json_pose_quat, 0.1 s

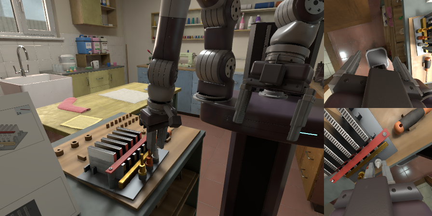R 261 -305 80, -6 -13 -99, -90 44 -1, 24. L 288 -39 214, 27 -11 -96, -40 -92 0, 94. Base. Camera 678 -71 365, -84 -43 -33, -46 89 1
{"right": {"position": [0.261, -0.305, 0.080], "rotation": [0.059, 0.528, -0.846, 0.040], "gripper": 0.024}, "left": {"position": [0.288, -0.039, 0.214], "rotation": [0.028, 0.968, -0.201, 0.146], "gripper": 0.094}, "base": [0.000, 0.000, 0.000]}

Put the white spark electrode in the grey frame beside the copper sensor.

{"right": {"position": [0.261, -0.305, 0.124], "rotation": [0.054, 0.551, -0.832, 0.036], "gripper": 0.064}}
